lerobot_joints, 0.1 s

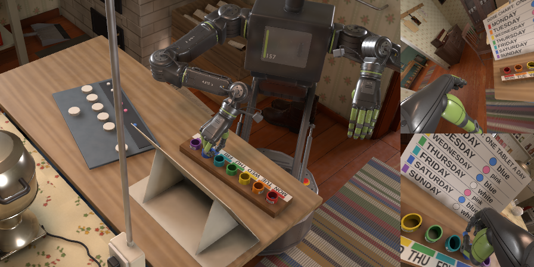R joints 77 35 -84 113 42 -106 104, 484 -157 77, 3 -3 -100, 84 -55 4, 1, tips 18 34 106, 19 57 108, 7 44 66, -10 41 59, -22 40 54. L joints 93 61 -59 120 77 -98 53, 437 246 284, 0 0 -100, -100 0 0, 96, tips 15 12 123, 21 -106 124, 4 -106 125, -13 -107 122, -28 -104 102. Torso joints 337. Base. Camera 1689 77 1262, -72 -17 -67, -26 96 4
{"right_j1.pos": 77.3, "right_j2.pos": 34.6, "right_j3.pos": -84.4, "right_j4.pos": 113.2, "right_j5.pos": 42.3, "right_j6.pos": -105.9, "right_j7.pos": 104.4, "right_grip.pos": 1, "right_thumb_x.pos": 17.7, "right_thumb_y.pos": 34.5, "right_thumb_z.pos": 106.2, "right_index_x.pos": 18.8, "right_index_y.pos": 56.5, "right_index_z.pos": 108.3, "right_middle_x.pos": 6.8, "right_middle_y.pos": 44.1, "right_middle_z.pos": 65.8, "right_ring_x.pos": -10.0, "right_ring_y.pos": 41.0, "right_ring_z.pos": 59.2, "right_little_x.pos": -21.6, "right_little_y.pos": 40.3, "right_little_z.pos": 53.8, "left_j1.pos": 92.6, "left_j2.pos": 60.9, "left_j3.pos": -58.6, "left_j4.pos": 119.7, "left_j5.pos": 76.6, "left_j6.pos": -98.4, "left_j7.pos": 53.5, "left_grip.pos": 100, "left_thumb_x.pos": 15.1, "left_thumb_y.pos": 12.0, "left_thumb_z.pos": 123.1, "left_index_x.pos": 21.1, "left_index_y.pos": -105.7, "left_index_z.pos": 124.2, "left_middle_x.pos": 4.0, "left_middle_y.pos": -106.2, "left_middle_z.pos": 125.3, "left_ring_x.pos": -12.5, "left_ring_y.pos": -106.9, "left_ring_z.pos": 121.5, "left_little_x.pos": -28.1, "left_little_y.pos": -104.4, "left_little_z.pos": 102.2, "t1.pos": 336.8, "forward.pos": 0.0, "left.pos": 0.0, "turn_left.pos": 0.0}

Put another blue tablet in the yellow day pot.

{"right_j1.pos": 77.8, "right_j2.pos": 25.8, "right_j3.pos": -84.5, "right_j4.pos": 105.5, "right_j5.pos": 41.7, "right_j6.pos": -105.6, "right_j7.pos": 103.4, "right_grip.pos": 0, "right_thumb_x.pos": 18.1, "right_thumb_y.pos": 38.0, "right_thumb_z.pos": 104.5, "right_index_x.pos": 19.6, "right_index_y.pos": 53.4, "right_index_z.pos": 106.8, "right_middle_x.pos": 6.7, "right_middle_y.pos": 44.1, "right_middle_z.pos": 66.5, "right_ring_x.pos": -10.5, "right_ring_y.pos": 40.4, "right_ring_z.pos": 59.5, "right_little_x.pos": -21.2, "right_little_y.pos": 40.4, "right_little_z.pos": 53.8, "left_j1.pos": 92.5, "left_j2.pos": 61.0, "left_j3.pos": -58.6, "left_j4.pos": 119.8, "left_j5.pos": 76.5, "left_j6.pos": -98.2, "left_j7.pos": 53.5, "left_grip.pos": 100, "left_thumb_x.pos": 15.1, "left_thumb_y.pos": 12.0, "left_thumb_z.pos": 123.1, "left_index_x.pos": 21.1, "left_index_y.pos": -105.6, "left_index_z.pos": 124.2, "left_middle_x.pos": 4.0, "left_middle_y.pos": -106.2, "left_middle_z.pos": 125.3, "left_ring_x.pos": -12.5, "left_ring_y.pos": -106.9, "left_ring_z.pos": 121.5, "left_little_x.pos": -28.1, "left_little_y.pos": -104.4, "left_little_z.pos": 102.2, "t1.pos": 338.1, "forward.pos": 0.0, "left.pos": 0.0, "turn_left.pos": 0.0}
